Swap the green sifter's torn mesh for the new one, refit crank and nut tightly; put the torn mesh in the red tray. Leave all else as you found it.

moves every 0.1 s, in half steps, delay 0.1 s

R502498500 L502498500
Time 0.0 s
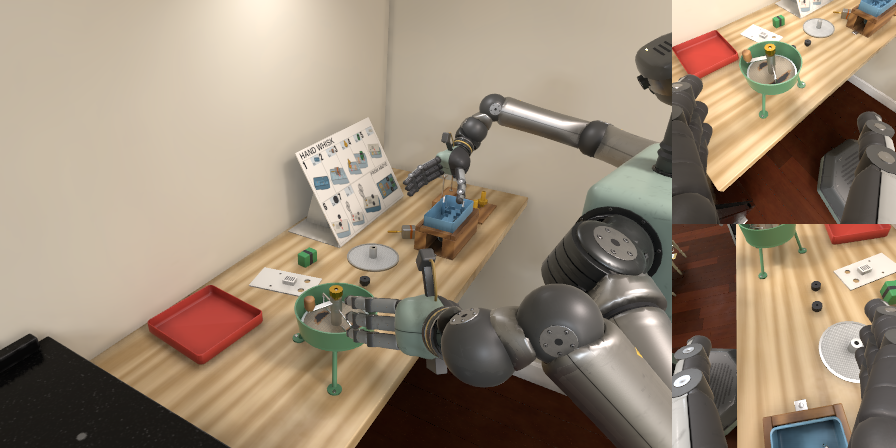C528 R566638555445549432424504565126t500425645i523574647m500574647r477574647e675611575 L524615399481548586598505519126t500576645i523426647m500426647r477426647e599625323

B500500505
B500500517
B500500533
B500500548
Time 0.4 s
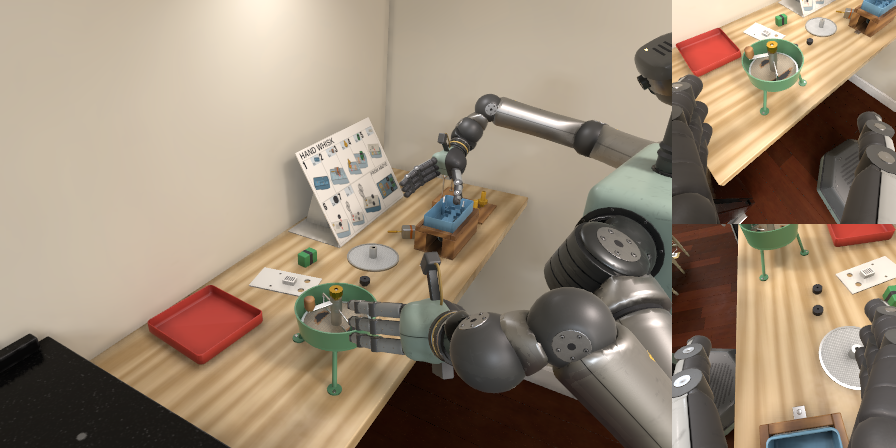C528 R562638553447549430422504562126t500425645i523574647m500574647r477574647e672611576 L526615395478548585597505522126t500576645i523426647m500426647r477426647e601625322

B500500560
B500500567
B500500568
B500500565
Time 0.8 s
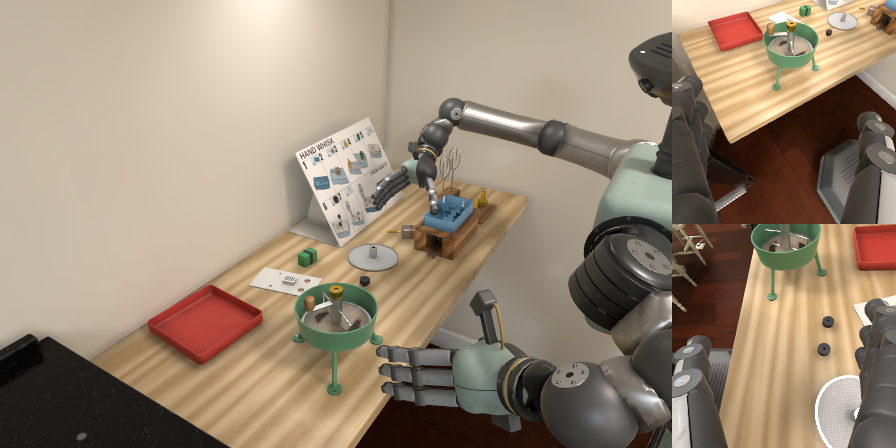C528 R541638535461549422412504547126t500425645i523574647m500574647r477574647e648611578 L535615373463548580592505540126t500576645i523426647m500426647r477426647e621625316

B500500558
B500500547
B500500533
B500500516
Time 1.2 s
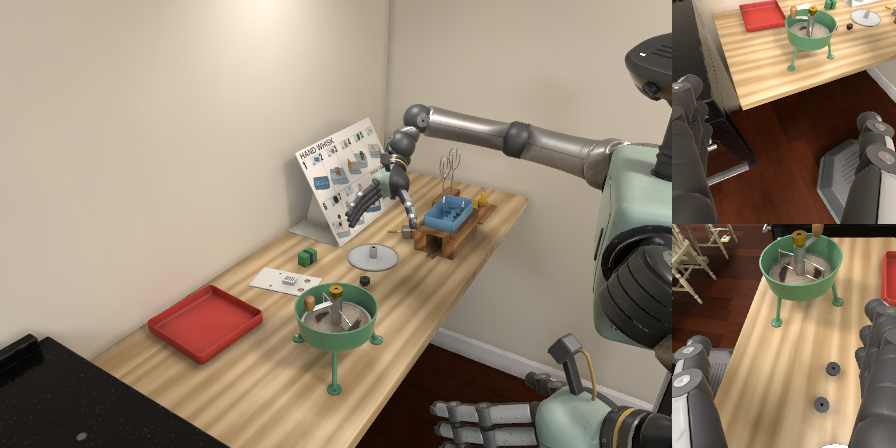C528 R527638516474549417405504532126t500425645i523574647m500574647r477574647e623611575 L547615355450548573584505554126t500576645i523426647m500426647r477426647e643625313

hold
hold
hold
hold
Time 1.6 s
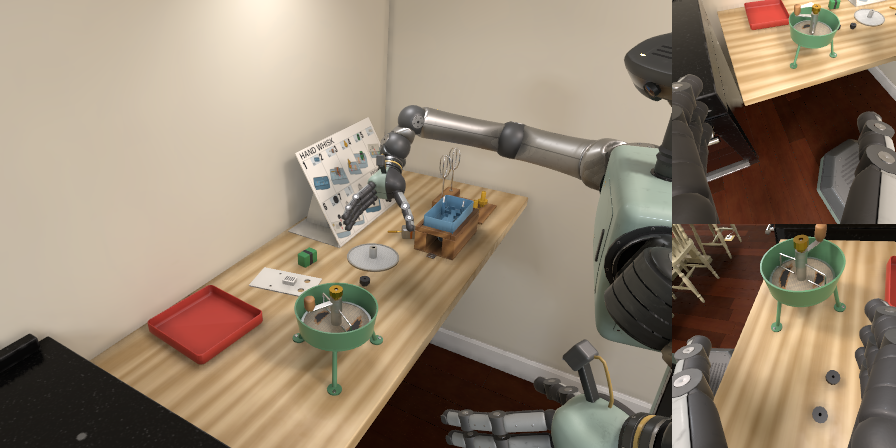C528 R526638514475549416405504530126t500425645i523574647m500574647r477574647e619611575 L548615354449548572583505555126t500576645i523426647m500426647r477426647e646625313

hold
Li500497499r500497499
Li500489495r500489495
Li500480489r500480489
Li500481488r500481488
Li500484489r500484489
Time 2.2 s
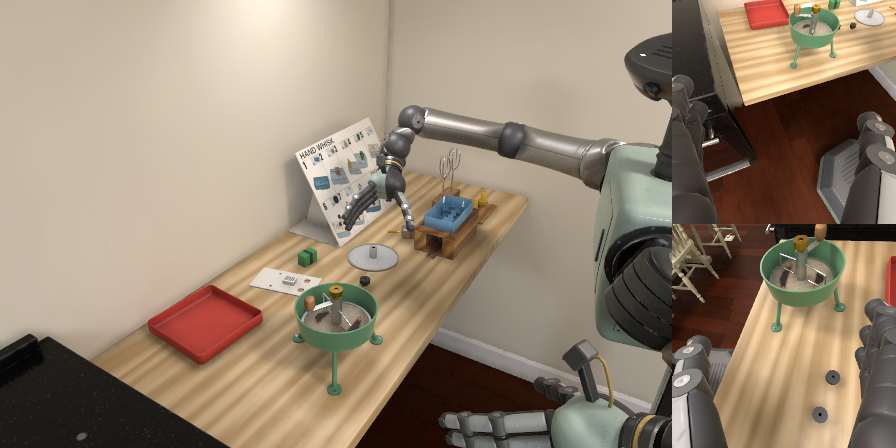C528 R526638514475549416405504530126t500425645i523574647m500574647r477574647e619611575 L548615354449548572583505555126t500576645i523417642m500426647r477417642e646625313

Li500489492r500489492
hold
Li500495496r500495496
Lt500499500i500498498m500501500r500498498
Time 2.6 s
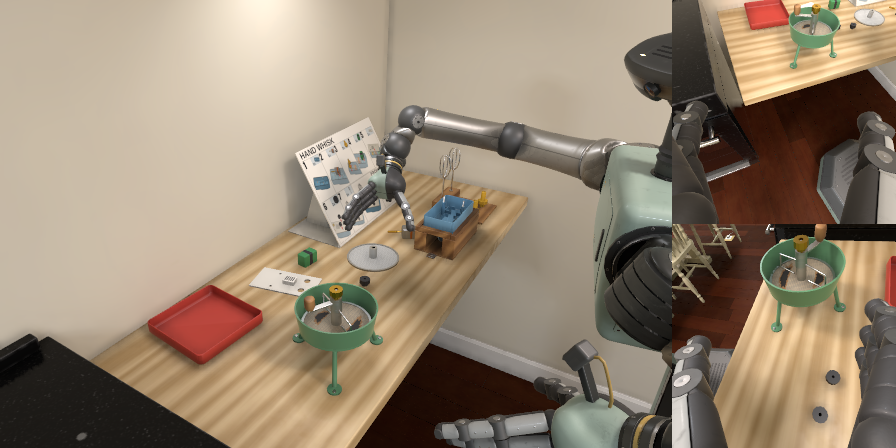C528 R526638514475549416405504530126t500425645i523574647m500574647r477574647e619611575 L548615354449548572583505555126t500576645i523399631m500426647r477399631e646625313

L498502512497508509500t500496500m500504500
L493506532493522519500t500492500m500508500
L484510553487536534500t500490500m500510500
L477514571483548547500t500489500m500510500
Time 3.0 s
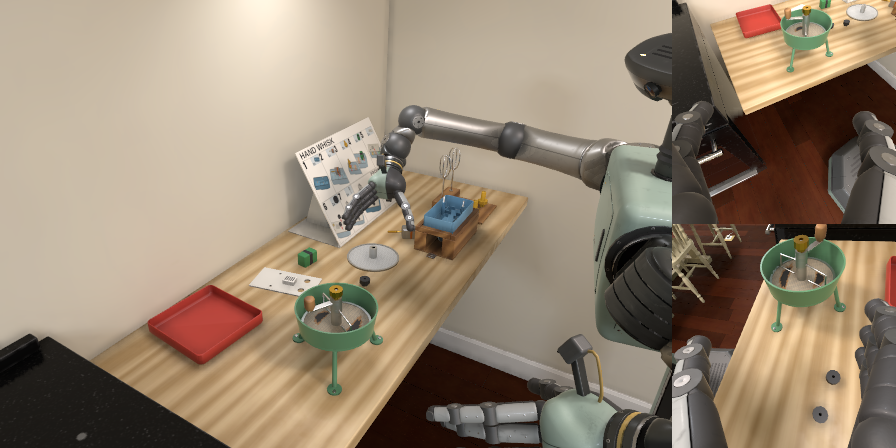C528 R526638514475549416405504530126t500425645i523574647m500574647r477574647e619611575 L547616359453545576588516545120t500570645i523398629m500432647r477398629e645626312

L473516581483558558500t500491500m500510500
L474516585484560561500t500492500m500511500
L473518583484560563500t500494500m500511500
L473518583486558565500t500494500m500511500e421488476
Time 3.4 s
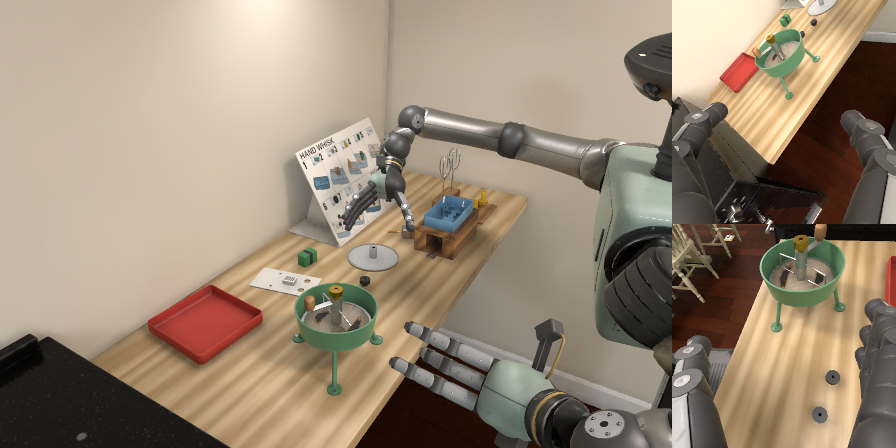C528 R525638514475549416405504530126t500425645i523574647m500574647r477574647e619611575 L541620377470538587582557503097t500560646i523398629m500445647r477398629e634628309

L473516581487558567500t500494499m500511500e411478476
L472516578487558567500t500493499m500511500e407464479
L474516573489558567500t500492499m500512500e400452482
L473514571491558566500t500491500m500512500e391446490
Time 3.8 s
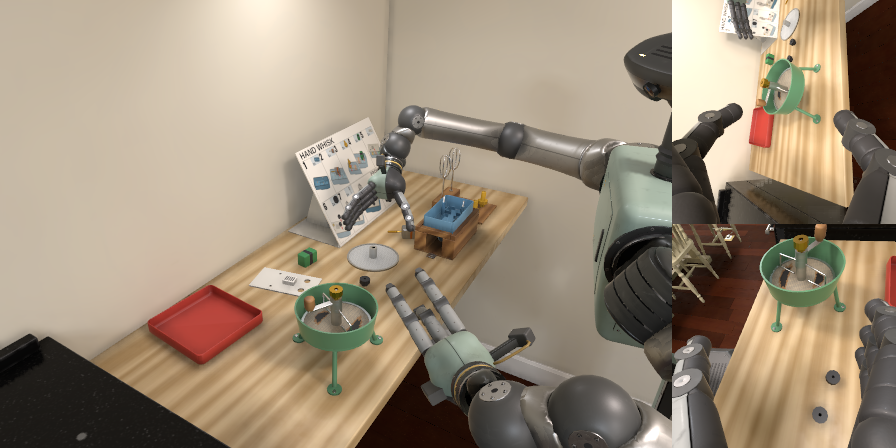C528 R525638514475549416405504530126t500425645i523574647m500574647r477574647e619611575 L535624395492537593537587468078t500553645i523397629m500458647r477397629e615623304

L475514567491558566500t500491500m500512500e386442498
L474514563491560566500t500491500m500511500e380442512
L475514559493562566500t500491500m500505500
L477512557493562566500t500491500m500505500
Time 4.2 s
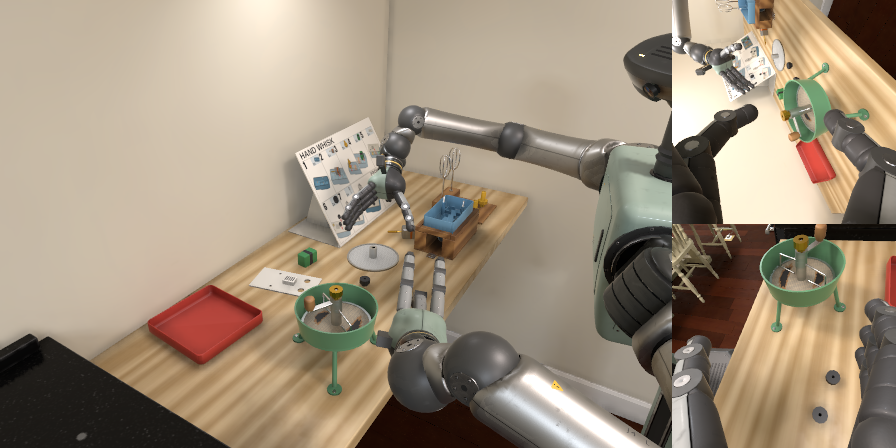C528 R525638514475549416405504530126t500425645i523574647m500574647r477574647e619611575 L529627409514544589475588460055t500544645i523397629m500471647r477397629e590611304

L478512552492562564500t500490500
L478510548492564564500t500489500m500502500
L479510542492566562500t500498500m500504499
L480508540492566560500t500488497i500503503m500519494r500503503e406446570
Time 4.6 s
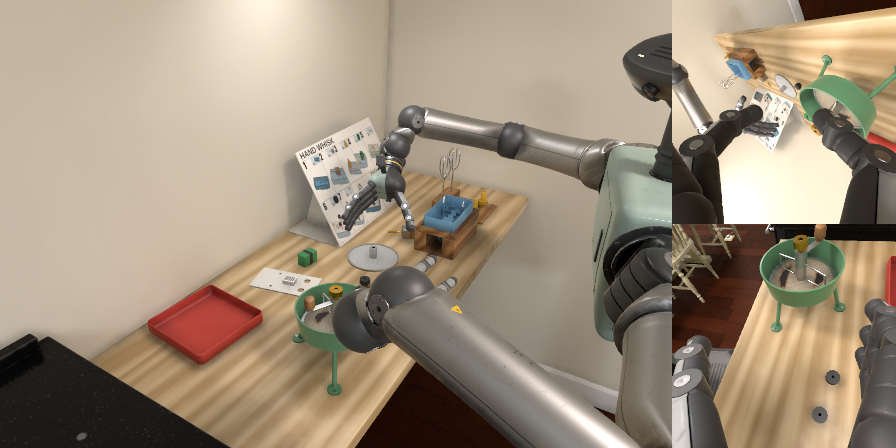C528 R525638514475549416405504530126t500425645i523574647m500574647r477574647e619611575 L524631420530559575423562482042t500533645i523397629m500474647r477397629e566600313

L482506537491568558500t500498500i500500501m500499500r500500501
L483506533491568558500t500495500m500495501
L483508535493568558500t500499501i500499499r500499499e445442570
L483506535497568557500e460436565
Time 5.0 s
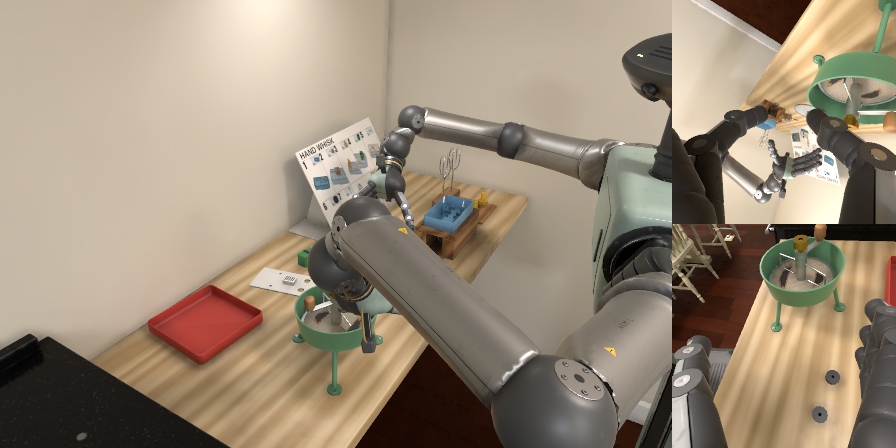C528 R525638514475549416405504530126t500425645i523574647m500574647r477574647e620611575 L520634427534576555406523526035t500529645i523398630m500477646r477398630e548588328

L482504535497570557500i500498498r500498498e472428563
L482506537497570557500e478434562
L482504539495572556500e480444564
L481504542493572554500e481450568
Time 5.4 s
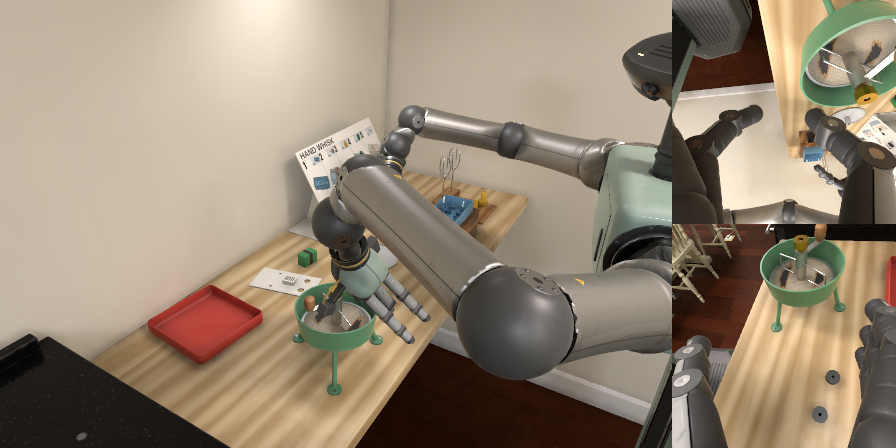C528 R526638514475549416405504530126t500425645i523574647m500574647r477574647e620611575 L515636435522590538431487571036t500528645i523400631m500474647r477400631e541574342

L479502544490572550500e484450574
L477502546485574547500
L476500553481576542500
L473498557475578534500
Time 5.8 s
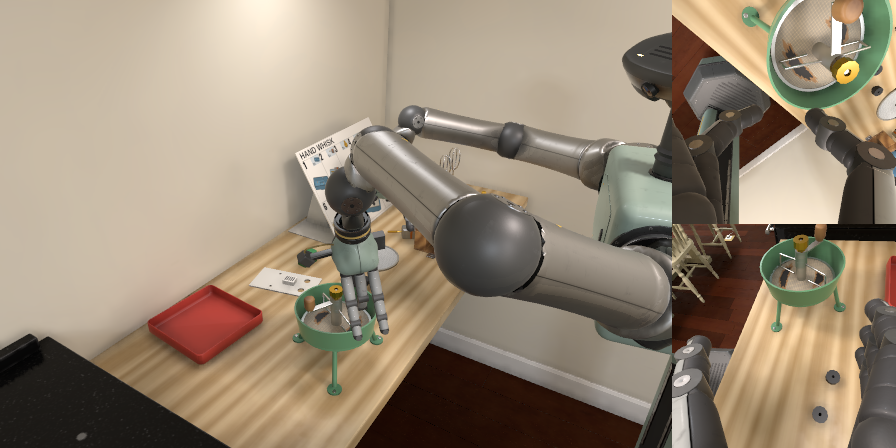C528 R526638514475549416405504530126t500425645i523574647m500574647r477574647e620611575 L509637445505597522486479597036t500528645i523399631m500474647r477399631e538563357

L472496561473576523500
L472496561475572510500
L476496551480558503500e510474620
L482494535488540498500e511486591
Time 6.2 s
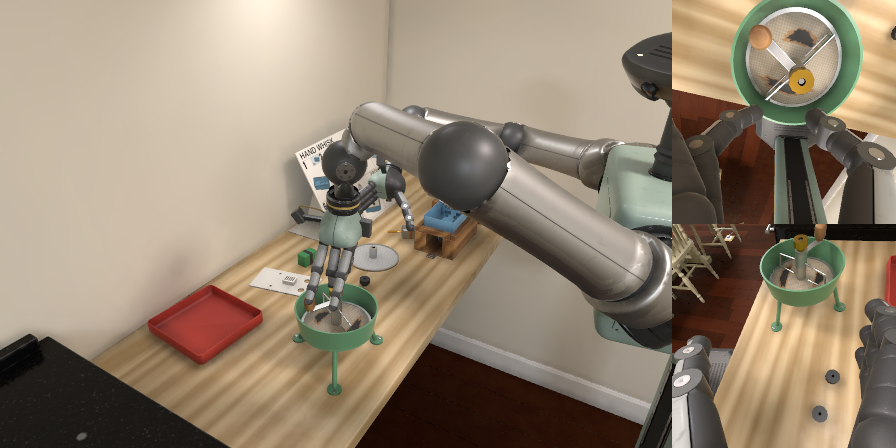C528 R526638514475549416405504530126t500425645i523574647m500574647r477574647e620611575 L503637458498600504542497591036t500528645i523399631m500474647r477399631e537553384

L489494518495522497500e506496552
hold
L502498498
hold
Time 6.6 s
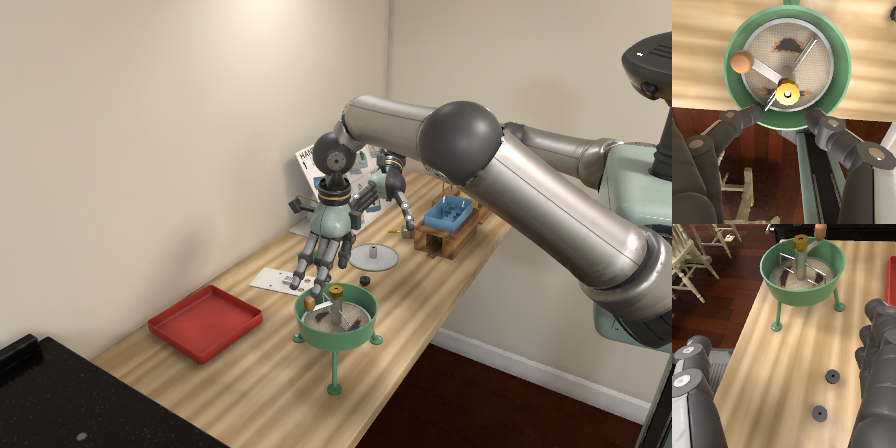C528 R526638514475549416405504530126t500425645i523574647m500574647r477574647e620611575 L501636462500600500554500584036t500528645i523399631m500474647r477399631e539551397

hold
hold
hold
L503500495
hold
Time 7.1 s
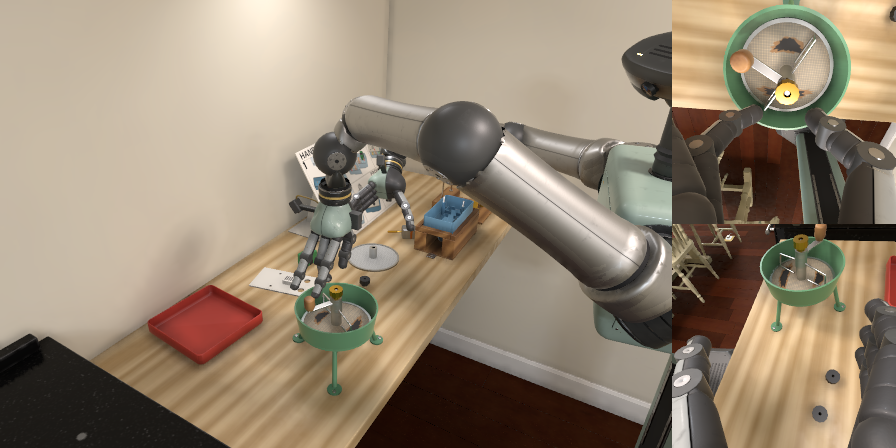C528 R526638514475549416405504530126t500425645i523574647m500574647r477574647e620611575 L501636462500600500554500584036t500528645i523399631m500474647r477399631e539551397

L501498496
hold
hold
L502516500500510500500
L502532500500520500500
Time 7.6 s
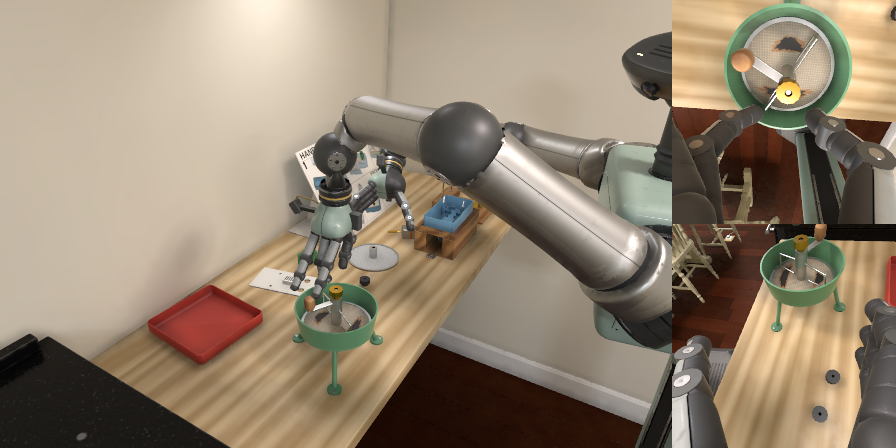C528 R526638514475549416405504530126t500425645i523574647m500574647r477574647e620611575 L501636462500600500554500584036t500528645i523399631m500474647r477399631e539551396

L502542502500526500500
L502542502500528500500
L502536500500524502500
L502528500500518502500
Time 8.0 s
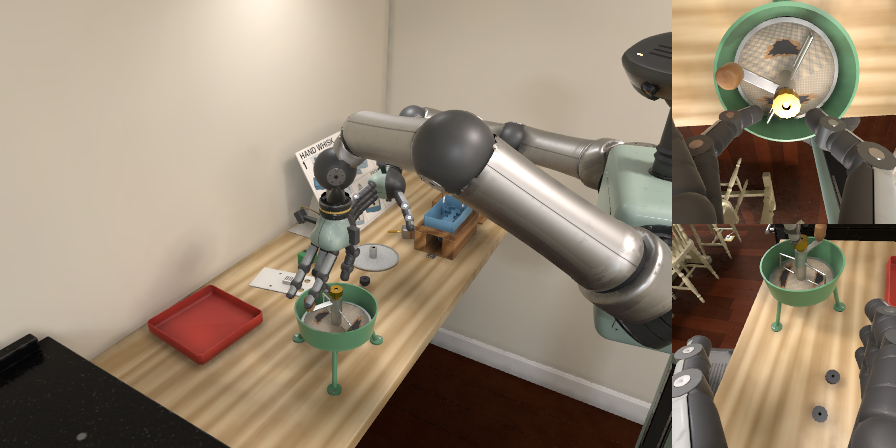C528 R526638514475549416405504530126t500425645i523574647m500574647r477574647e620611575 L501644462500600500568500573036t500528645i523399631m500474647r477399631e537554397

L502514500
L504504497500502500500
hold
L502498498
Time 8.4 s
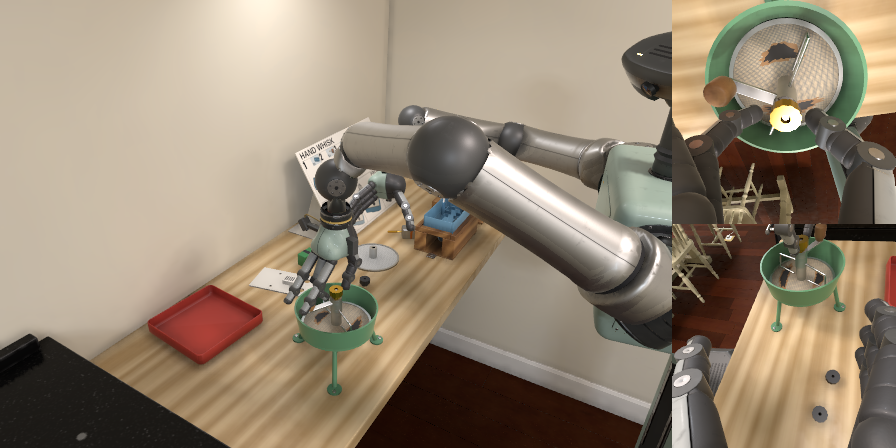C528 R526638514475549416405504530126t500425645i523574647m500574647r477574647e620611575 L501648463500600500574500567036t500528645i523399631m500474647r477399631e536555397

Lt500498500i500498498m500502500r500498498
Lt500495500m500505500
Lt500495500
Lt500495500m500505500
Lt500495500m500505500
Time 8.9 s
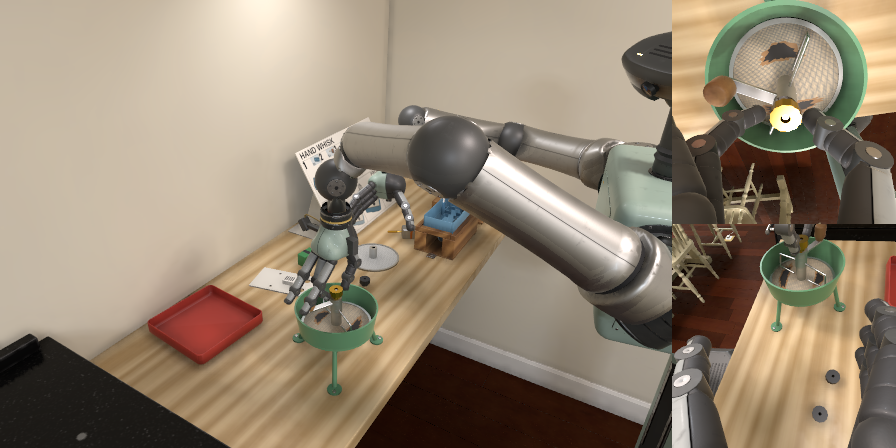C528 R526638514475549416405504530126t500425645i523574647m500574647r477574647e620611575 L501648463500600500574500567030t500525645i523400632m500477647r477400632e536555397

Lt500495500m500505500
L502498498t500501500m500505500
Lt500493498m500509497
Lt500479491i500500499m500530485r500500499
Lt500466482i500503503m500544470r500503503
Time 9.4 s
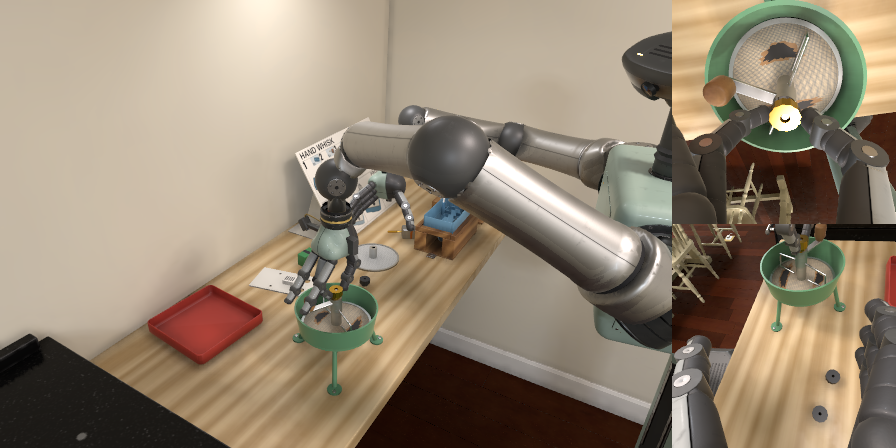C528 R526638514475549416405504530126t500425645i523574647m500574647r477574647e620611575 L501648463500600500574500567023t500522645i523400632m500482647r477400632e536555397

Lt500463478i500506505m500548464r500506505
L502498498500490500500i500506504r500506504
L502496498500478500500t500464480i500506504r500506504
L502496498502468500500t500465480i500505503r500505503
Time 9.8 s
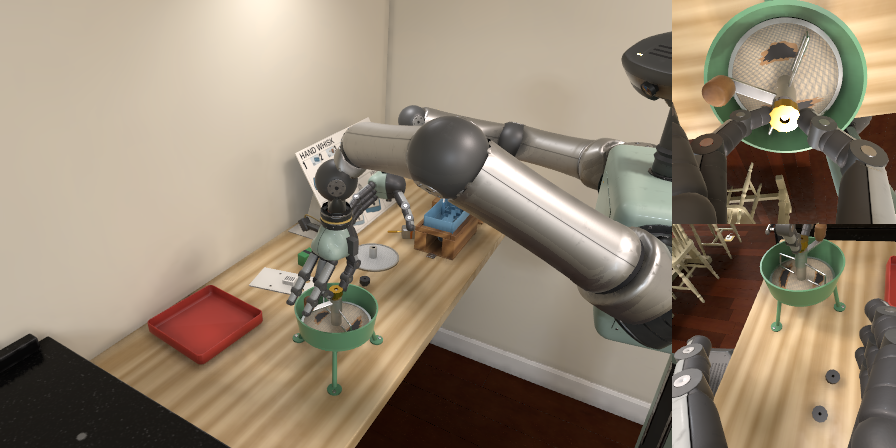C528 R526638514475549416405504530126t500425645i523574647m500574647r477574647e620611575 L501649463500600500572500569019t500520644i523406636m500483646r477406636e536556397

L500496498502462500500i500507504r500507504
L500496498500454500500
L500496498500446500500i500507504r500507504
L500496500502434500500i500507503r500507503
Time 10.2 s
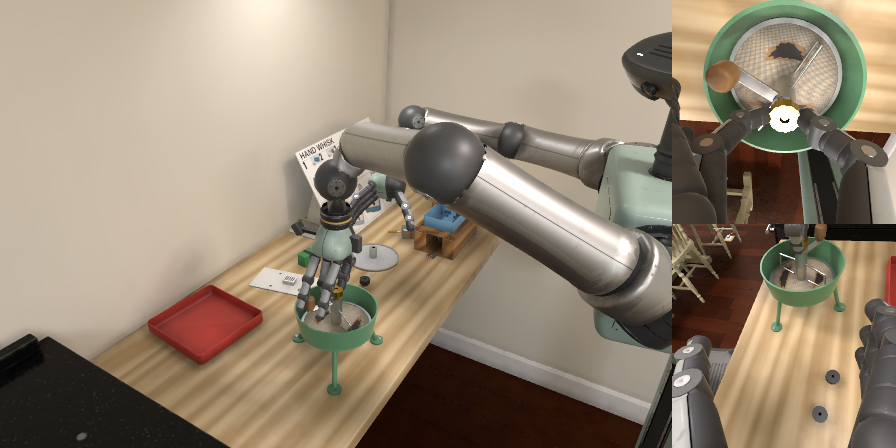C528 R526638514475549416405504530126t500425645i523574647m500574647r477574647e620611575 L501649463500600500551500586019t500520644i523413641m500483646r477413641e535557397

L500496498502422502500e494512501
L500496498502406502500i500505502r500505502e499502506
L500496498500392500500e501498508
L498496498502388500500e499502506
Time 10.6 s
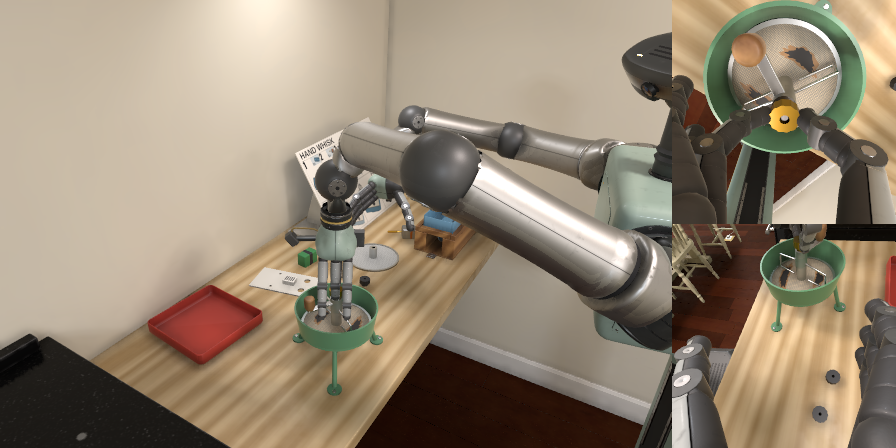C528 R526638514475549416405504530126t500425645i523574647m500574647r477574647e620611575 L501649463500600500495500600019t500520644i523420644m500483646r477420644e534559396

L498496498502386502500e499504504
L498496498502384502500e499504504
L497496496500386502500e501500506
L497496496500386502500e499502504
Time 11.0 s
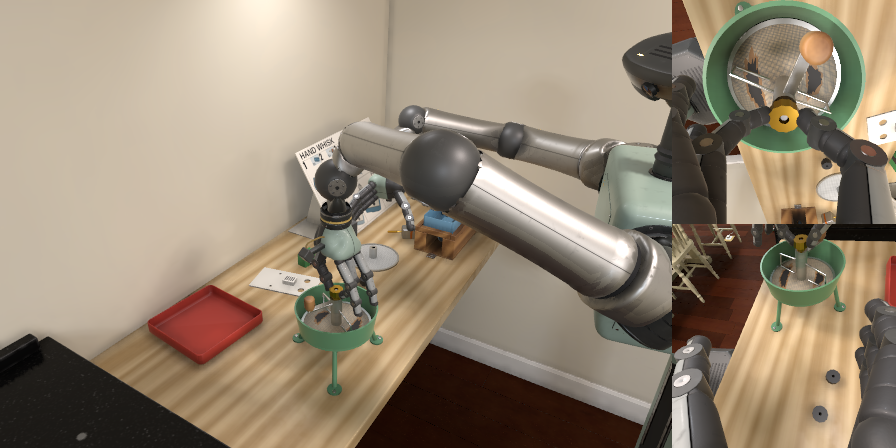C528 R526638514475549416405504530126t500425645i523574647m500574647r477574647e620611575 L501649463500600500421500562019t500519644i523422645m500483646r477422645e534559396

L497496496502384502500e500500502
L497496494502384502500e498504500
L499496494502386502500e500500502
L499496494500384502500e501500504
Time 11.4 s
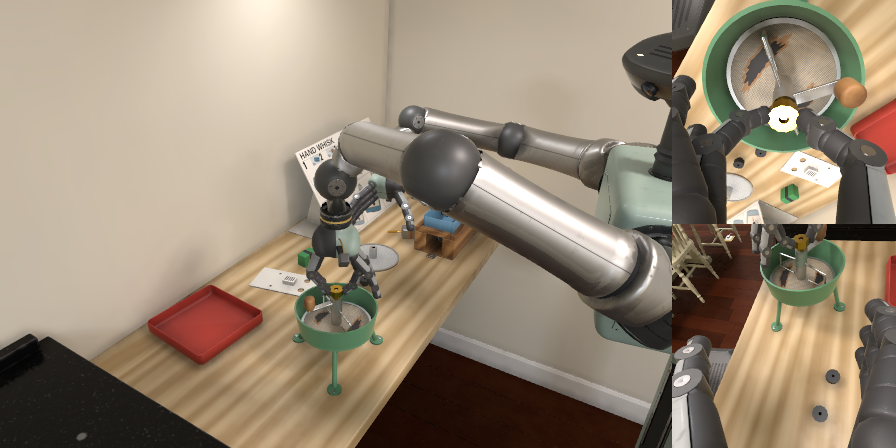C528 R526638514475549416405504530126t500425645i523574647m500574647r477574647e620611575 L501648463500600500402500481019t500519644i523422645m500483646r477422645e534559396

L499496494500386502500e499502504
L499496494500384502500e501498506
L499496494500384502500e499502504
L501496494500386502500e501502504
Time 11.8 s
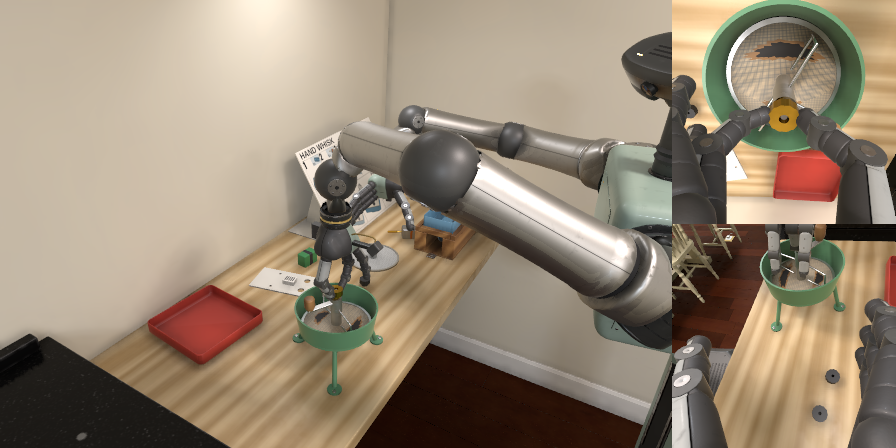C528 R526638514475549416405504530126t500425645i523574647m500574647r477574647e620611575 L501648463500600500451500413019t500519644i523422645m500483646r477422645e534559396

L501496494500386500500e501502504
L501496494500384500500e501498506
L501496496500384502500e501500506
L501496496500386502500e501500506
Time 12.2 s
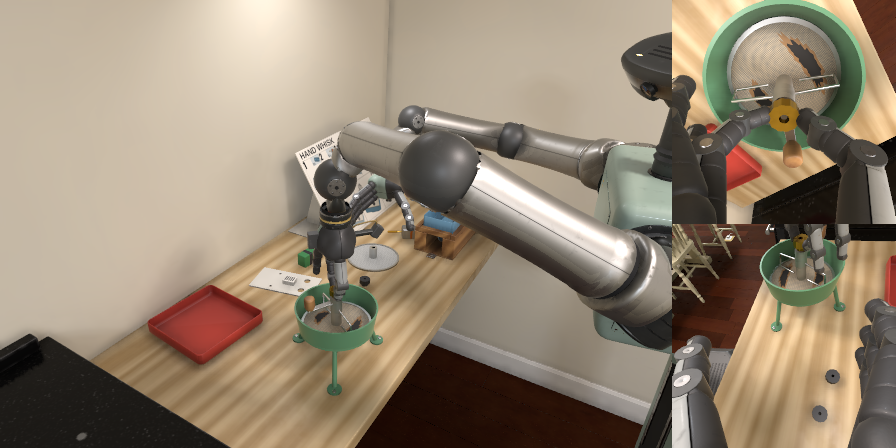C528 R526638514475549416405504530126t500425645i523574647m500574647r477574647e620611575 L501648463500600500534500406019t500519644i523422645m500483646r477422645e534559396

L501496496500392500500
L501496496500434500500
L501496496500476500500
hold
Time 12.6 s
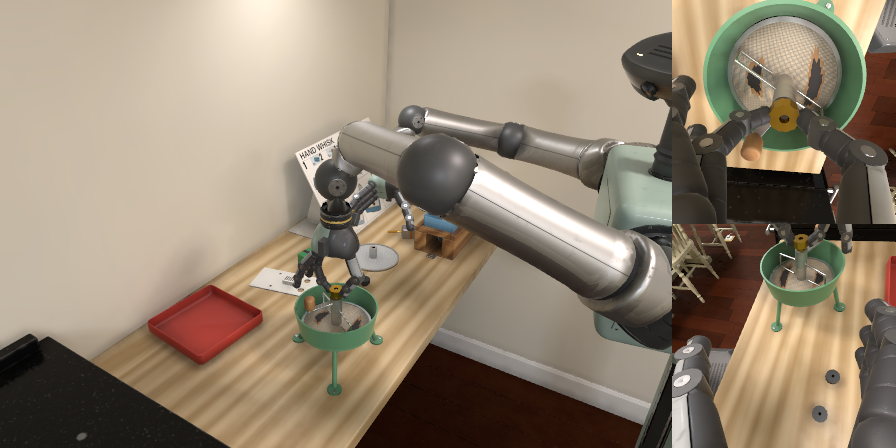C528 R526638514475549416405504530126t500425645i523574647m500574647r477574647e620611575 L501648463500600500587500451019t500519644i523422645m500483646r477422645e533561396

hold
L501496496500504500500t500473487m500540476
Lt500490497m500515495
L501496496500504500500t500501500m500500501
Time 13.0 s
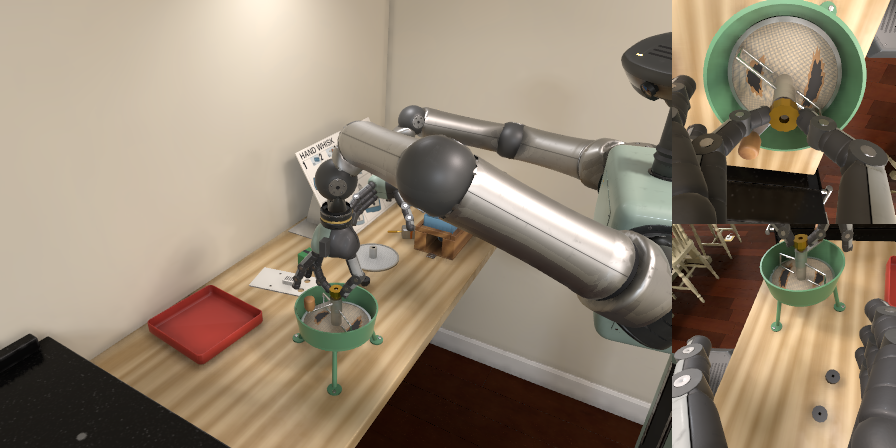C528 R526638514475549416405504530126t500425645i523574647m500574647r477574647e620611575 L501648463500600500588500453019t500519644i523422645m500483646r477422645e533561395

L501496496500506498500
L501498496500514498500t500500499m500500499e505494505
L504500497500526500500t500500499m500500499
L504500497500548500500t500502500m500498499
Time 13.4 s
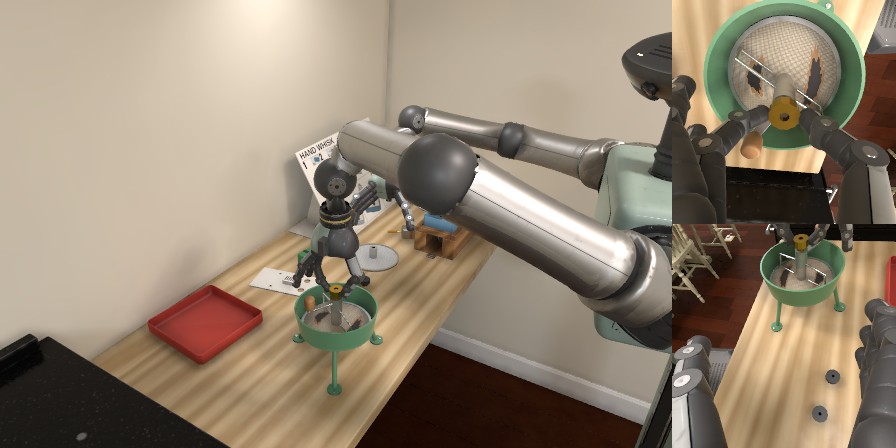C528 R526638514475549416405504530126t500425645i523574647m500574647r477574647e620611575 L501648463500600500585500448024t500522645i523422645m500480647r477422645e533560396

L502498498500572500500t500504500m500497499
L502498498500594500500e512482512
L502498498500608500500t500502500
L502498498500614500500i500490495m500498500r500490495e517476515
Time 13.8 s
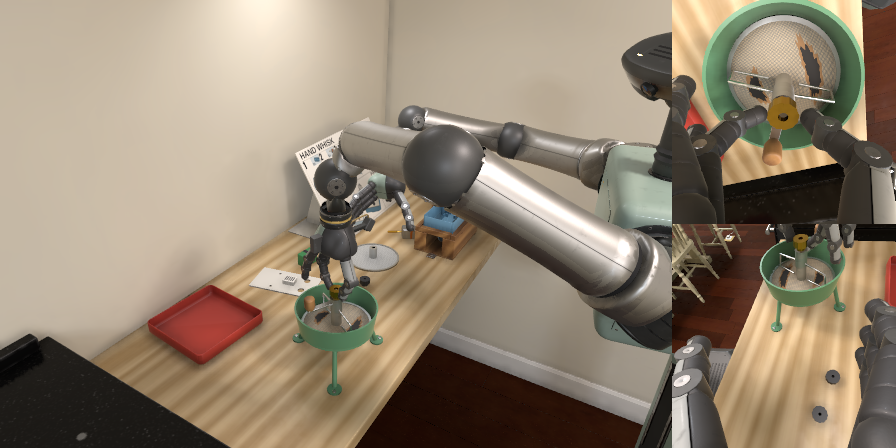C528 R526638514475549416405504530126t500425645i523574647m500574647r477574647e620611575 L501648462500600500549500413029t500524644i523422645m500478646r477422645e535557396

L502500498500616500500t500501500i500486492r500486492
L500498498500614500500i500486492m500499501r500486492
L500498498500610500500i500487491m500499501r500487491e506494511
L500498500500612500500t500501501i500490493r500490493e499504508
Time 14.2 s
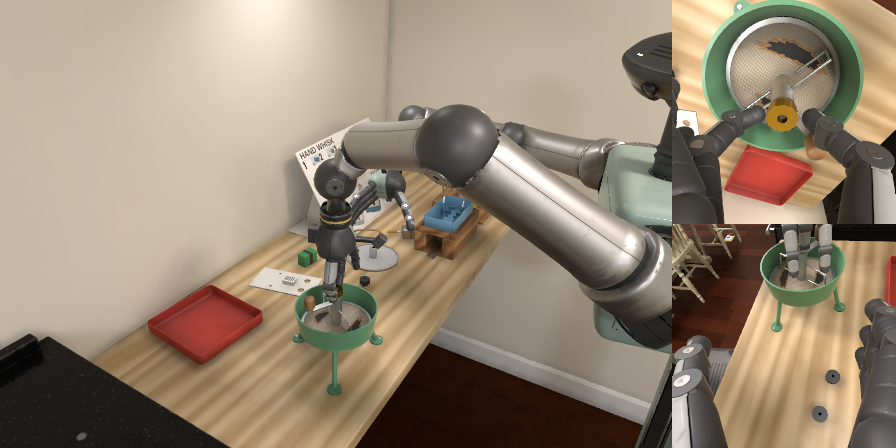C528 R526638514475549416405504530126t500425645i523574647m500574647r477574647e620611575 L501648462500600500455500410032t500525644i523409637m500476646r477409637e539551398

L500500498500614500500i500492494r500492494e497506507
L502500498500616500500i500494495r500494495e499502506
L502498498498614500500e497504507
L502498500498616500500e495508507
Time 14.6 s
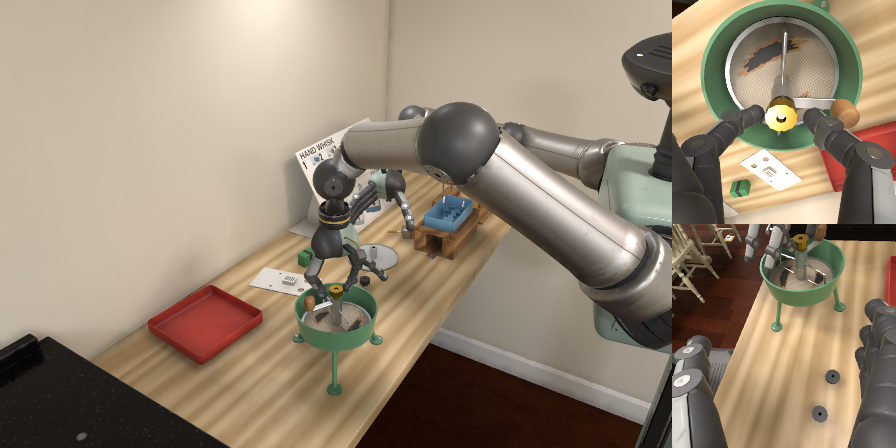C528 R526638514475549416405504530126t500425645i523574647m500574647r477574647e620611575 L501648463501600500403501475033t500526645i523399630m500475647r477399630e539552399

L502498500500616500500
L502498500500616500500e501502504
L502498498500616500500e494508503
L502500498500616500500e496508503
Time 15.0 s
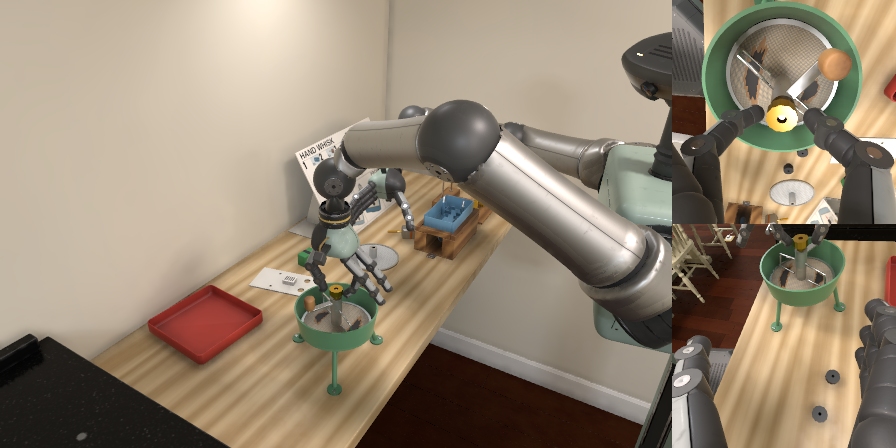C528 R526638514475549416405504530126t500425645i523574647m500574647r477574647e620611575 L501648463500600500413500550033t500526645i523398629m500475647r477398629e539551399

L502498500500616500500e499502506
L504498497500614500500e497504505
L504498497500616500500e496504503
L504500497500618500500e501502506
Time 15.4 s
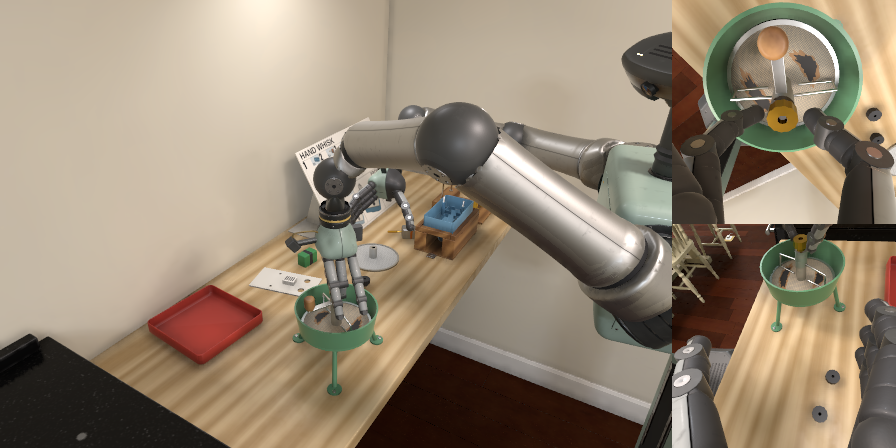C528 R526638514475549416405504530126t500425645i523574647m500574647r477574647e620611575 L501648463500600500481500598033t500526645i523398629m500475647r477398629e539552399

L502498498500616500500e501502506
L504498497500616500500
L504498497500612500500
L502498498500572500500
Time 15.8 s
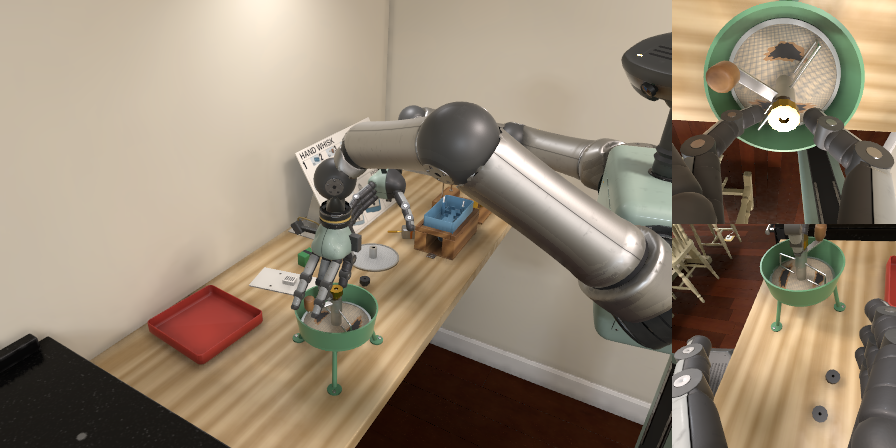C528 R526638514475549416405504530126t500425645i523574647m500574647r477574647e620611575 L501648463501600500564500577033t500526645i523398629m500475647r477398629e540551399

L502498498500526500500
hold
hold
Lt500496500m500504500
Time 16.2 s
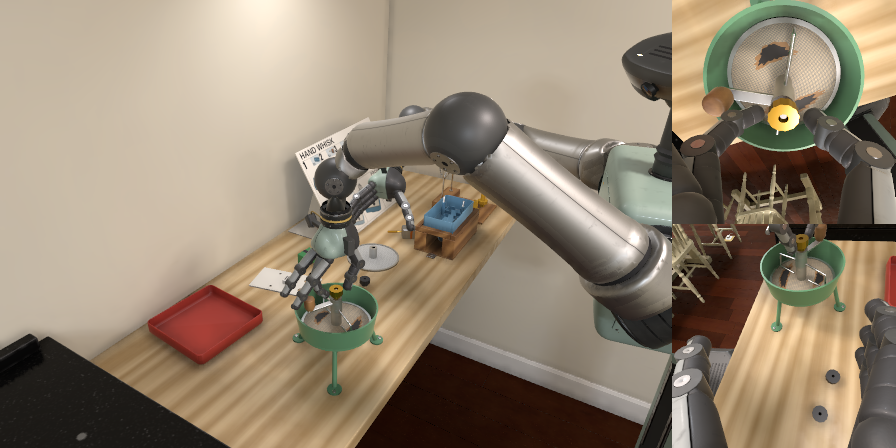C528 R526638514475549416405504530126t500425645i523574647m500574647r477574647e620611575 L501648463500600500585500552033t500526645i523398629m500475647r477398629e541549400

Lt500494500m500505500
Lm500505500
Lt500494500m500506500
Lt500493498i500501501m500510497r500501501
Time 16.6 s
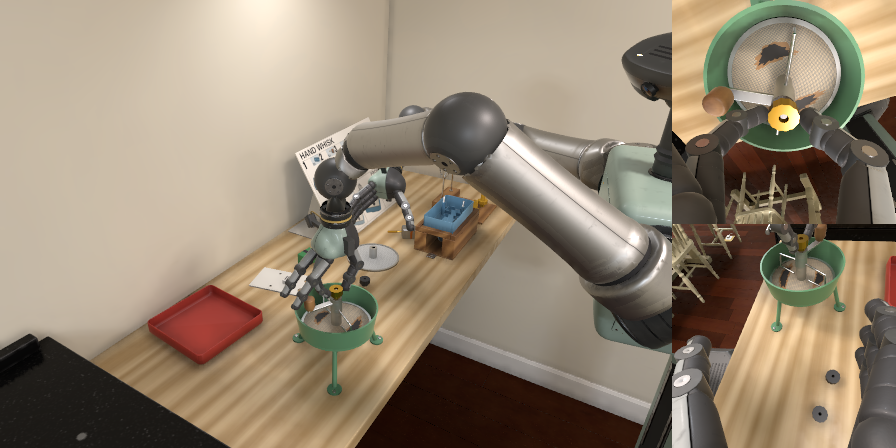C528 R526638514475549416405504530126t500425645i523574647m500574647r477574647e620611575 L501648463500600500585500553024t500521645i523398629m500480647r477398629e541549400

Lt500484494i500504503m500524490r500504503
Lt500476489i500506505m500535481r500506505
Lt500479490i500506505m500532484r500506505
L502498498500486500500t500478491i500506505r500506505e485518496
L502498498500454502500t500479491i500506505m500530485r500506505e467542487
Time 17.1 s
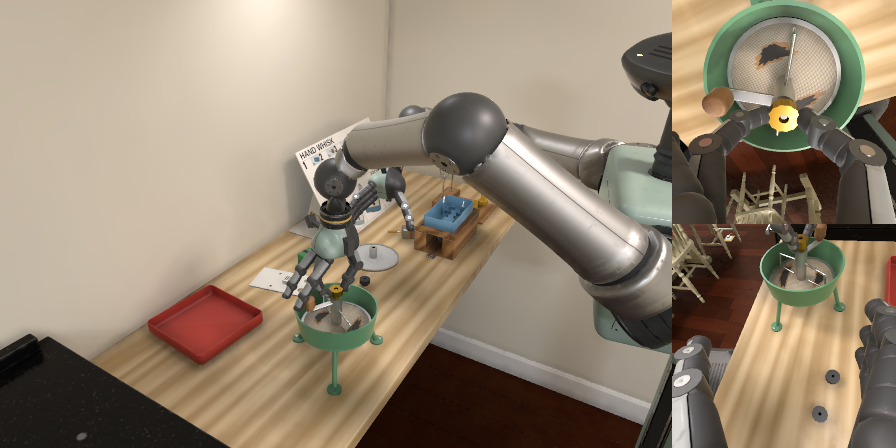C528 R526638514475549416405504530126t500425645i523574647m500574647r477574647e620611575 L501648463500600500584500554020t500519645i523403634m500482646r477403634e541549400

L500498498500422502500i500507505r500507505
L500498498502400500500t500480491i500507504r500507504
L500498498502388500500i500507504r500507504
L500498498500384500500i500507504r500507504
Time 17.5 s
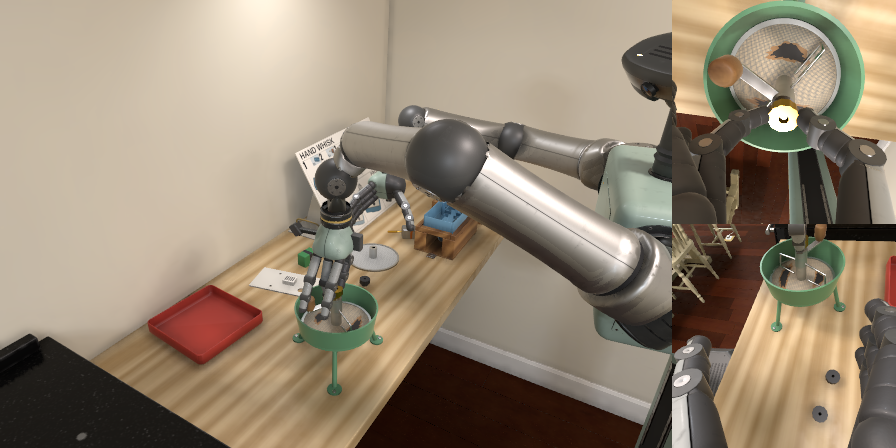C528 R526638514475549416405504530126t500425645i523574647m500574647r477574647e620611575 L501648463500600500538500593020t500519645i523411639m500482646r477411639e536556397

L500498498500382500500i500507504r500507504e493514505
L499498496500382500500i500507504r500507504e499504504
L499498496500384502500i500506503r500506503e497506505
L499498496500384502500e499502504
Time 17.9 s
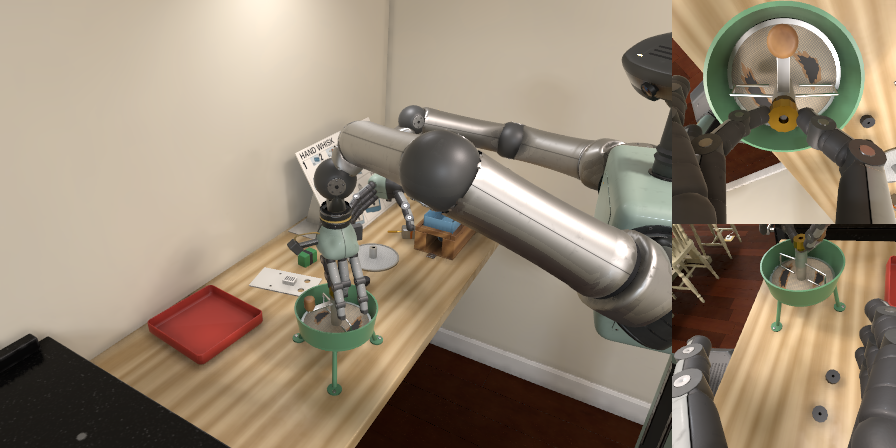C528 R526638514475549416405504530126t500425645i523574647m500574647r477574647e620611575 L501648463500600500452500588020t500519645i523419644m500482646r477419644e534559396

L497498496502382502500e499502504
L497498496502382500500e501498506
L499498496502382500500e501500504
L499498496500384502500e501500506
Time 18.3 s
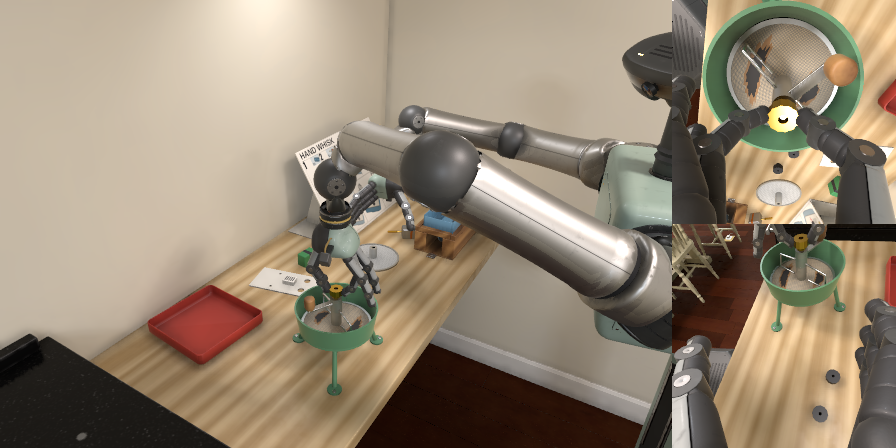C528 R526638514475549416405504530126t500425645i523574647m500574647r477574647e620611575 L501648463501600500402501519020t500519644i523421645m500481646r477421645e534559396

L499498496500382502500t500479491i500501500m500533484r500501500e497506505
L499498494500382502500e499502504
L499498494502382500500e501500504
L499498496500382500500e501502504
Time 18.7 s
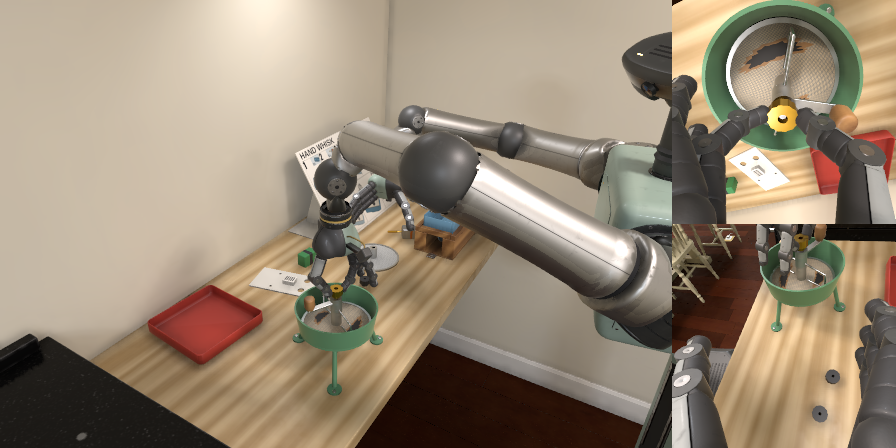C528 R526638514475549416405504530126t500425645i523574647m500574647r477574647e620611575 L501648463500600500423500437020t500518644i523423645m500481646r477423645e533560396

L501498496500382502500t500480491m500532484e501500506
L501498496500382502500e499502504
L501498496500384500500t500481492m500531485e501500504
L499498496500384500500e499502506
